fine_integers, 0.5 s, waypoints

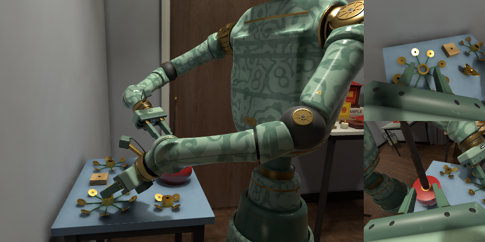R 404 -118 133, -24 81 -54, 96 28 0, 41. L 606 -9 46, 52 -61 -60, -77 -64 -1, 46. Base. Camera 744 632 383, -46 -86 -23, -88 47 2
40413,-11836,13338,-13389,-17913,-7297,4070,60618,-913,4567,22800,-10693,11495,4556,0,0,0

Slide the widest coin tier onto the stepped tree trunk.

40418,-11838,13339,-13365,-17925,-7285,4070,61494,-1866,1934,22798,-10645,11540,4556,-12,14,0
